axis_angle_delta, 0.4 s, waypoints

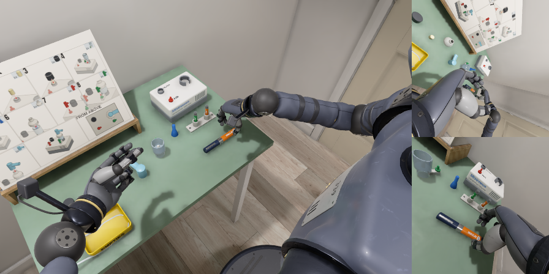R 483 -209 55, 0 0 -100, 99 -14 0, 41, tips 15 19 124, 23 75 125, 7 75 125, -10 40 66, -21 39 60. L 477 147 291, 0 -99 14, -71 10 69, 52, tips 15 -13 124, 24 -80 125, 7 -80 125, -9 -40 66, -21 -39 60. Base. Camera 136 288 786, 41 -45 -80, -73 -68 1

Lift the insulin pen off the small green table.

right position: 0.0 0.0 -0.8; gripper: 3.3; thumb: 0.0 0.5 0.0; index: 0.0 -0.1 0.0; middle: 0.0 -0.1 0.0; ring: 0.0 0.0 0.0; little: 0.0 0.0 -0.1
left position: 0.0 0.0 0.0; rotation: -0.15 0.02 -0.99 0.2; gripper: 5.2; thumb: 0.0 0.0 0.0; index: 0.0 0.0 0.0; middle: 0.0 0.0 0.0; ring: 0.0 0.0 0.0; little: 0.1 0.0 0.0
base: 0.0 0.0 0.0
